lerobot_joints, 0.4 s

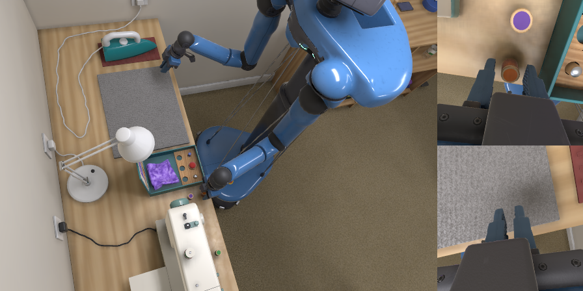R joints 17 -7 120 4 -90 -11, 458 -311 1019, 40 -4 -91, -9 -100 1, 14. L joints 19 -6 107 3 -92 -19, 420 318 935, 17 0 -98, 0 -100 0, 40. Torso joints 831. Base. Camera 730 617 2375, -28 -32 -91, -94 29 19
{"right_j1.pos": 16.7, "right_j2.pos": -6.7, "right_j3.pos": 120.3, "right_j4.pos": 4.3, "right_j5.pos": -90.1, "right_j6.pos": -10.7, "right_grip.pos": 15, "left_j1.pos": 18.8, "left_j2.pos": -6.0, "left_j3.pos": 107.2, "left_j4.pos": 3.2, "left_j5.pos": -91.6, "left_j6.pos": -18.7, "left_grip.pos": 43, "t1.pos": 830.7, "forward.pos": 0.0, "left.pos": 0.0, "turn_left.pos": 0.0}

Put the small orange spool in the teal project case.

{"right_j1.pos": 16.7, "right_j2.pos": -6.7, "right_j3.pos": 120.3, "right_j4.pos": 4.3, "right_j5.pos": -90.1, "right_j6.pos": -10.7, "right_grip.pos": 15, "left_j1.pos": 18.7, "left_j2.pos": -6.1, "left_j3.pos": 106.5, "left_j4.pos": 3.2, "left_j5.pos": -90.8, "left_j6.pos": -18.7, "left_grip.pos": 0, "t1.pos": 830.7, "forward.pos": 0.1, "left.pos": 0.0, "turn_left.pos": 0.0}
